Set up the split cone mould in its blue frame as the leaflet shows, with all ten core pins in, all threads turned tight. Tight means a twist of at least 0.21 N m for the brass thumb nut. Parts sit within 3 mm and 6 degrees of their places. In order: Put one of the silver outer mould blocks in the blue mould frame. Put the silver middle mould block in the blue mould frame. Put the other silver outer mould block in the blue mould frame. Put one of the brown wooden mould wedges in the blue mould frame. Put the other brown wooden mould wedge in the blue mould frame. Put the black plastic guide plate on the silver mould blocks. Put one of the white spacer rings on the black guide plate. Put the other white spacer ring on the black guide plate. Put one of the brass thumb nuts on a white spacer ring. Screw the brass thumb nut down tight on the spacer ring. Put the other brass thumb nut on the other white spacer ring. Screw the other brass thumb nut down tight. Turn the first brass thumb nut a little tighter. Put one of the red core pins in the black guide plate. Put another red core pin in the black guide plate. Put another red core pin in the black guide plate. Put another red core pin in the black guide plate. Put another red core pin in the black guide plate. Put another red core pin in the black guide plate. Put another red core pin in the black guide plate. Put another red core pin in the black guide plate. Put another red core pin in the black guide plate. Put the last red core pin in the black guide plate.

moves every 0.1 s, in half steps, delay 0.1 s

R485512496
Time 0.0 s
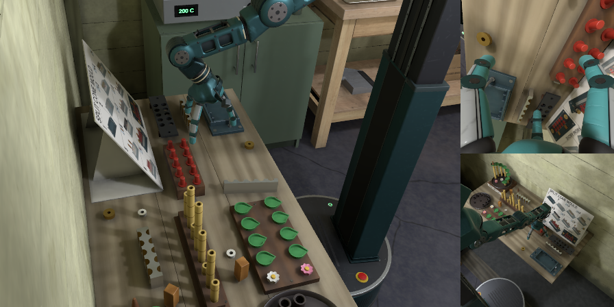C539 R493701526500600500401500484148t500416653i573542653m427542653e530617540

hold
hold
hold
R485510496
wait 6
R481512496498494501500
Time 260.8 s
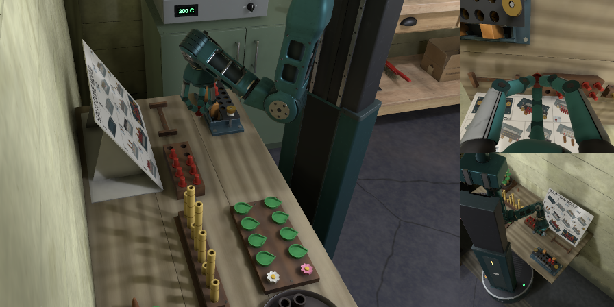C539 R490693540500600500479500402009t500487651i510506651m489506651e543657496

R526488579500534500500
R526490579500534500500
R526490579502534499500
R526488579502534499500
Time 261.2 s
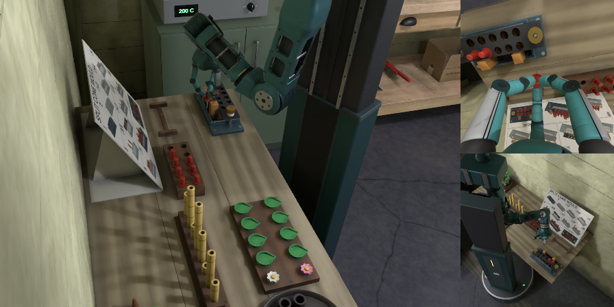C539 R495690557500600500454500411009t500487651i510506651m489506651e536656504

R523488579502536499500
R524490581502536499500
R523502572500530500500
R518526553501522502500
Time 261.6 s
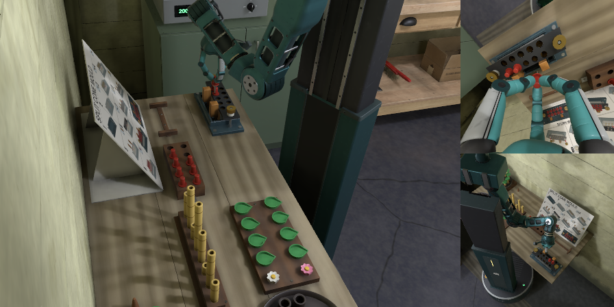C539 R500688574500600500433500426009t500487651i510506651m489506651e530652515

R512538531503514501500
R506536513502506499500
R501524502
R502512499
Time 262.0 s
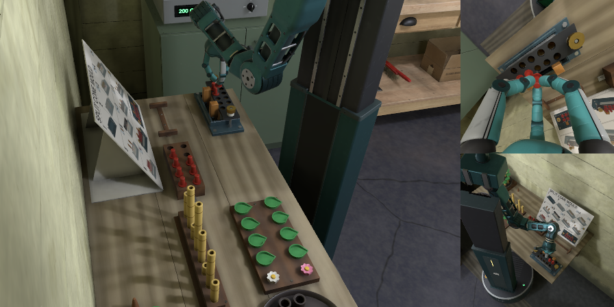C539 R501695578500600500428500431009t500487651i510506651m489506651e530652517

hold
hold
R503520501
R503538501
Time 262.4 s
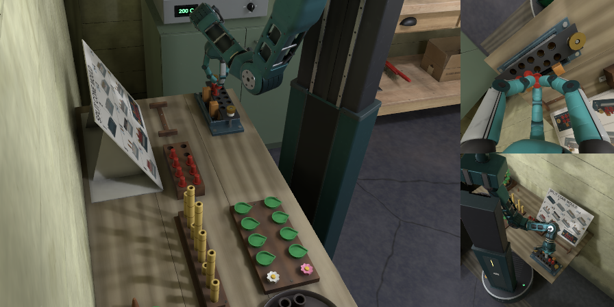C539 R502697578500600501428500431009t500487651i510506651m489506651e531652516

R503540501
R503534501
R503526501i491494495m508494496
R501520502i491494495m508494496
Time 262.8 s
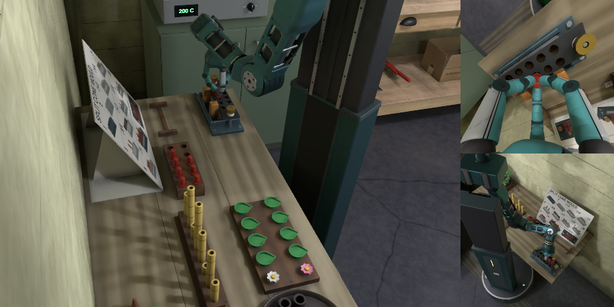C539 R502704577500600500428501430009t500487651i510506652m489507651e532653515

R501516502i491494495m508494495
R501510502i491494495m509493495
R501506502i491494495m508493495
Ri491494495m508494495
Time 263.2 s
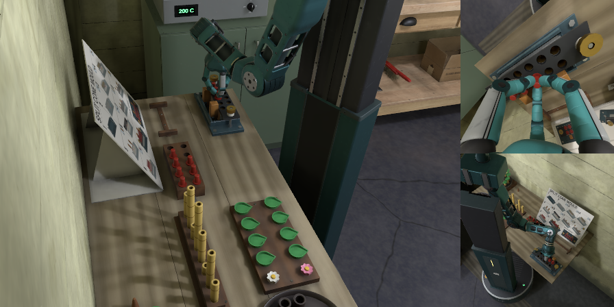C539 R502706577500600501428501430009t500487651i511506652m489507651e532653515

Ri491494495m508494495
Ri491494495m508493495
Rt500505498i493495496m506495497
Rt500502499i498498499m502498499
Rt500499500i501500500m499500500
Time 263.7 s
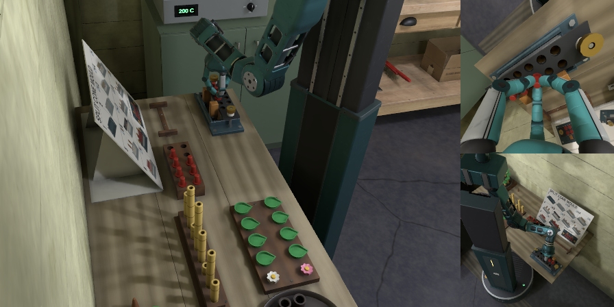C539 R502706577500600501428501430009t500487652i511506652m489507652e532653515

Rt500499500i501501500m499501500
Rt500498500i501501500m499501500
Ri502501500m499501500
hold
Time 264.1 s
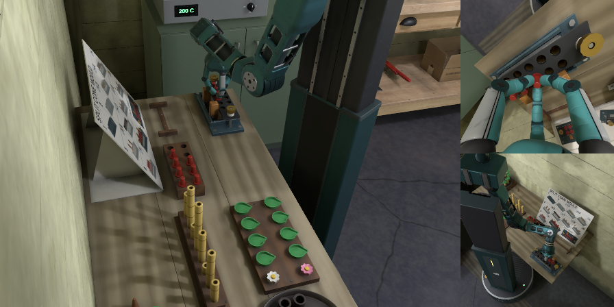C539 R502706577500600501428501430013t500485652i512507652m487508652e532653515

Rt500499500i502501500
R501500502t500498500i502501500m498501500
R501484502
R500468500
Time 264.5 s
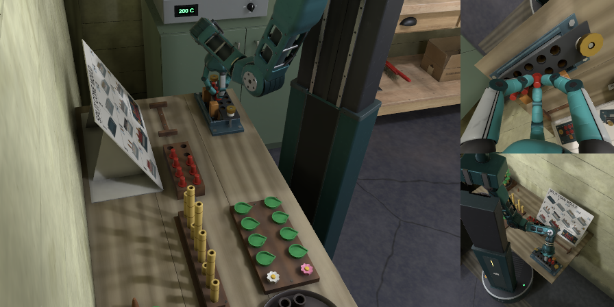C539 R502705577500600501428500430018t500483652i515509652m485509652e532653515

R499462496500496500500i501501500
R495464486500492500500t500499501
R484476460500484500500
R472490432500476500500
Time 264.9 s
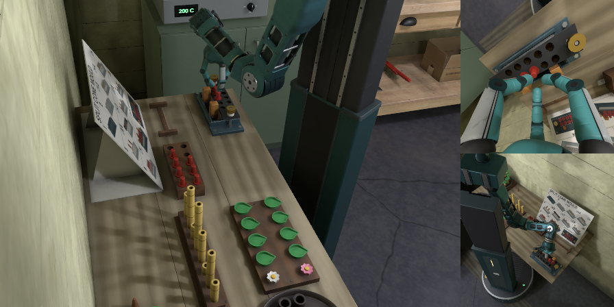C539 R500697573500600501433501426020t500482653i516509652m485509652e532653512

R466502416499470498500
R464504413497468499500
R464506413498466501500
R464506413498466501500
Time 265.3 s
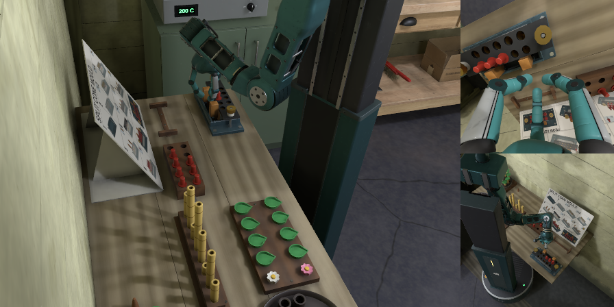C539 R491697554500600501453501412020t500482653i516509652m485509652e536656502

R464506413498466501500
R464504416498466501500
R462504414498468501500
R464506413497468499500
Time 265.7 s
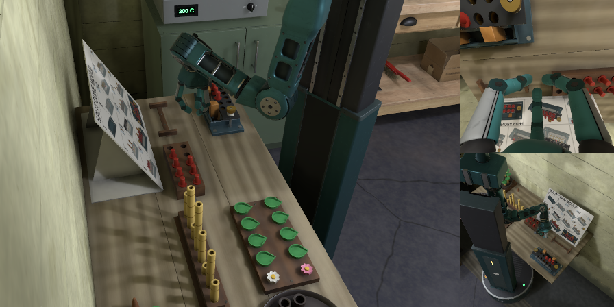C539 R483698534500600501477501403020t500482653i516509652m485509652e540657496

R462506414498466501500
R464504416498466501500
R466504419498470501500
R470508428498476501500
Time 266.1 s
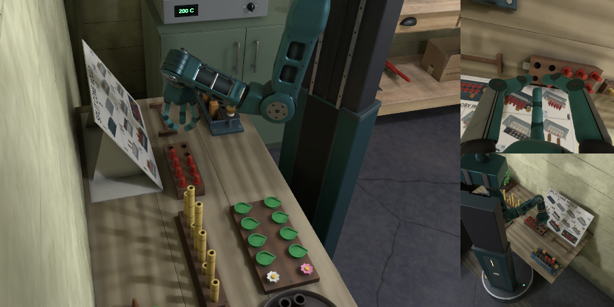C539 R475698515500600501502501400020t500482653i516509652m485509652e540657494

R479522452497484499500
R488536476497490499500
R495542493
R500542500498498501500
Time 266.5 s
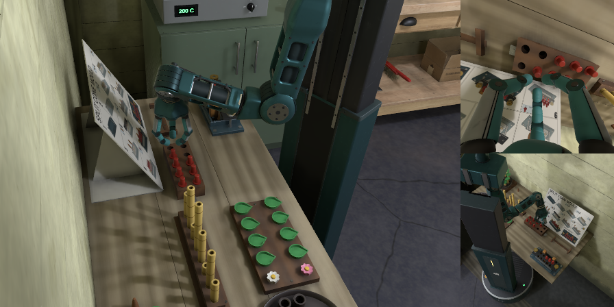C539 R471705508501600501510501401020t500482653i516509652m485509652e539657493

R502536503
R504530502
R503522501
R501514502
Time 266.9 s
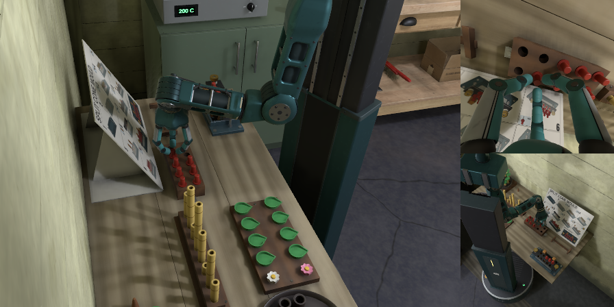C539 R471712508501600500511500401020t500482653i516509652m485509652e540657493

hold
hold
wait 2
Rt500503500i498499501m502499501
Rt500506500i496498501m503498501
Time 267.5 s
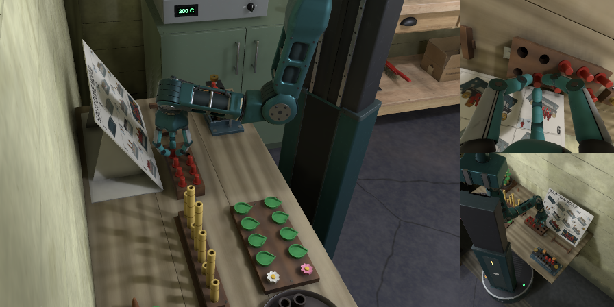C539 R471712508500600500511500401019t500482653i516509652m485509652e540657493

Ri496498500m504498500
Rt500506500i495497500m505497500
Rt500506500i495497500m505497500
Rt500502498i497498498m503498498
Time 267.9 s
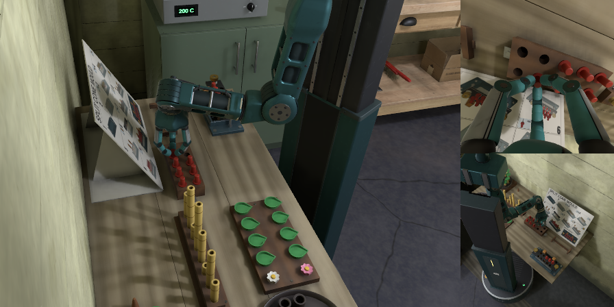C539 R471712508500600500511500401010t500488654i512507654m488507654e540657493

Rt500505496i492496495m507496495
Rt500509494i489493492m511494492
R501500502m511494493
R501482502
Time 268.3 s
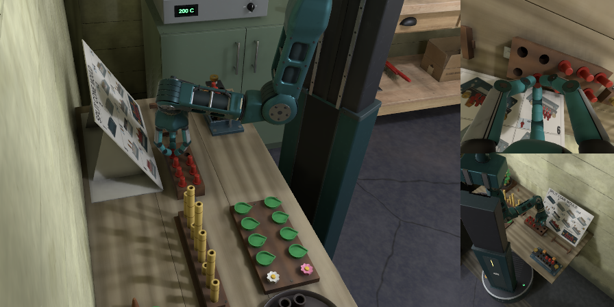C539 R471712508501600500511500401008t500488652i511507652m489506652e540657493

R501464502t500508496
R501452502
R503446505500502500500
R507454514500506500500
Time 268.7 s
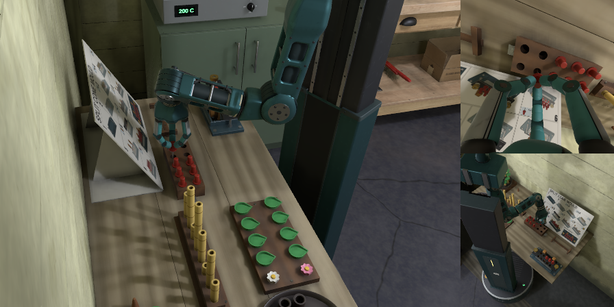C539 R471702508500600500510500401008t500488652i511507652m489506652e539657493

R514466527500510500500
R526476548500516500500
R536484570500522500500
R543488582500528500500
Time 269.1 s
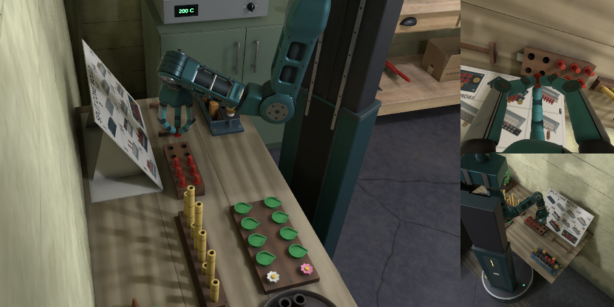C539 R476696518500600500498500400008t500488652i511507652m489506652e540657494

R546488587500530500500
R547486589500530500500
R547486589502530499500
R545486590502530499500
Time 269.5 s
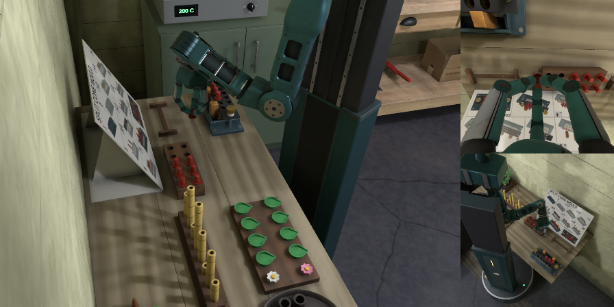C539 R486693537500600500475500403008t500488652i511507652m489506652e541657497

R545486590502530499500
R544488589502530499500
R546488587502530499500
R545486590502530499500
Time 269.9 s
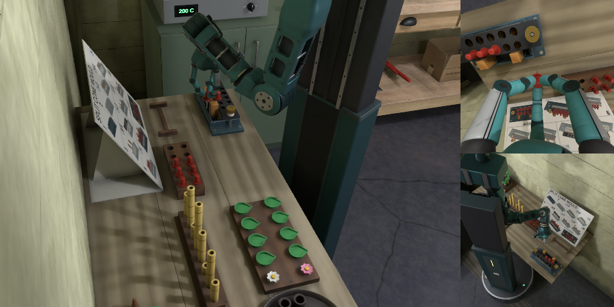C539 R496689556500600500454500411008t500488652i511507652m489506652e537656503

R544492584500528500500
R533514565500522500500
R522534543502514499500
R511538519
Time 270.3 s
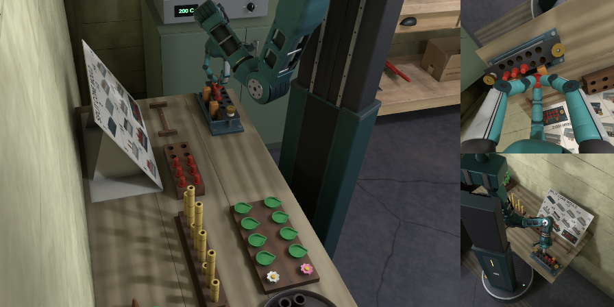C539 R503692570500600499439499421008t500488652i511507652m489506652e535654510

R503532505502502499500
R503520501
hold
R501502502
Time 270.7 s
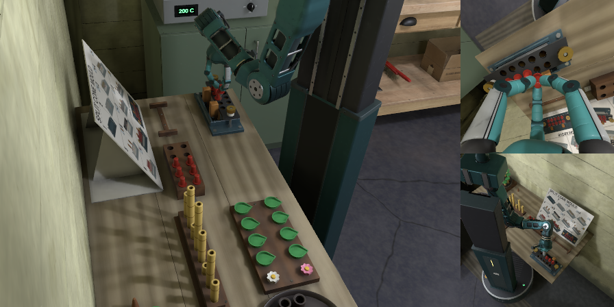C539 R504696571501600500439500421008t500488652i511507652m489506652e535655510

hold
R501504502
R503518501
R504534502
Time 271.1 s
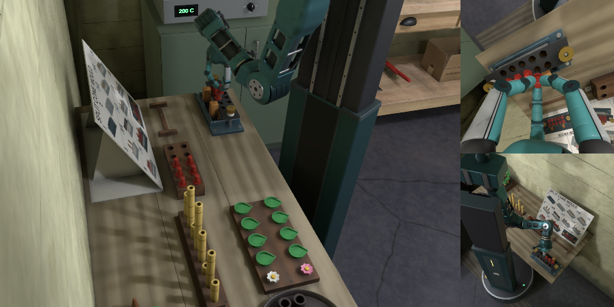C539 R504697571500600500439500421008t500488652i511507652m489506652e536655509

R504538502
R502534503
R502528503
R501520502
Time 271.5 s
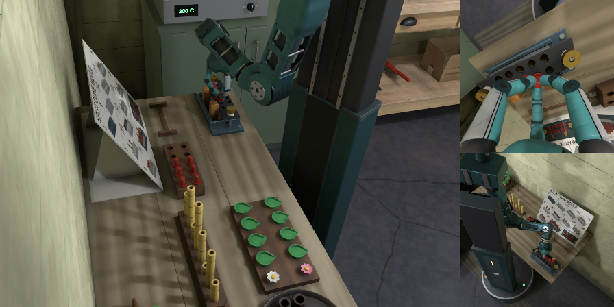C539 R504704571501600500439500421008t500488652i511507652m489506652e536655509

R501514502
R501512502
hold
hold
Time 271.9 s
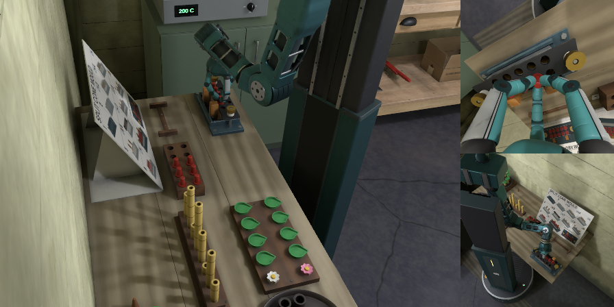C539 R504706571500600500439500421008t500488652i511507652m489506652e536655508

hold
Rt500504498i494496497m505497497
Rt500500499i499500500m501500500
R503502501t500499500i501500500m499500500
Rt500499500i501501500m499501500
Rt500498500i502501499m498501499
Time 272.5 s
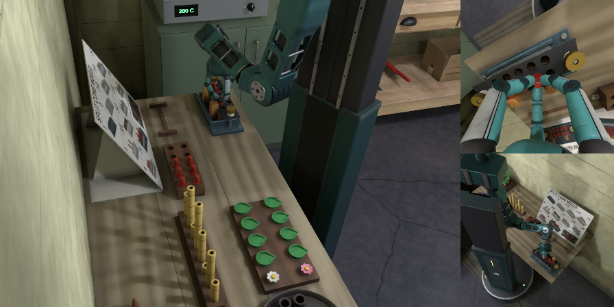C539 R504706571500600500439500421012t500487652i513507653m487507652e537655508

Rt500497500i502501500m498501500
Ri502501500m498501500
Rt500498500
R501492502t500498500m499501500
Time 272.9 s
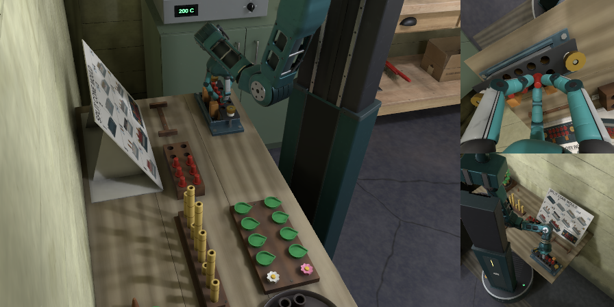C539 R504706571500600500439500421017t500484652i515509652m485508652e537655508

R501474502
R499462496500498500500
R495458482500492500500i501500500
R489468456500486500500m499500500
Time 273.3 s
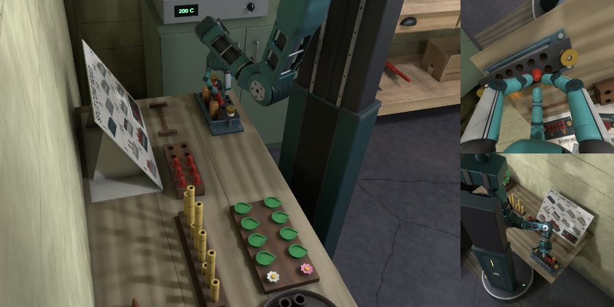C539 R503699569500600501441501419019t500482652i515509652m485509652e536655508

R480488426498478501500
R474502406498470501500
R473506402500468500500
R476506402498468501500
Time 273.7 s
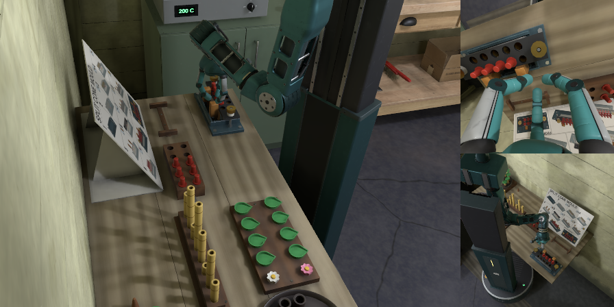C539 R498697550501600501458501409020t500482652i516509653m484509652e543657498

R474506403498468501500
R474506403498468501500
R474506403497470499500
R473506402497470499500
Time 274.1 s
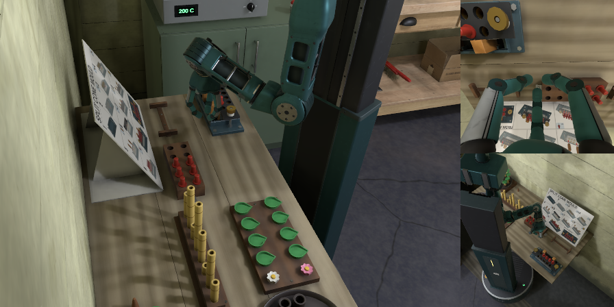C539 R492698528501600501481501402020t500482652i516509653m484509652e550658492

R472506403498468501500
R474506406498470501500
R476506412497474502500
R479514432496480501500
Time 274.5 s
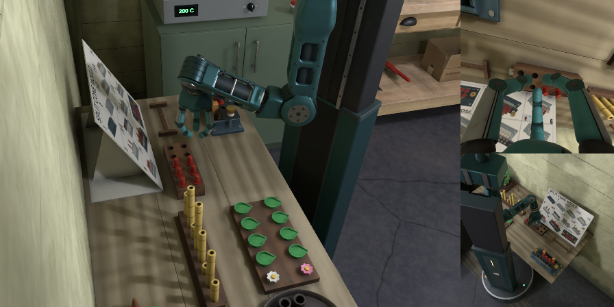C539 R486699507500600501504501400020t500482652i516509653m484509652e552657493

R488530458497486499500
R494540480498492501500
R499544496
R501542502
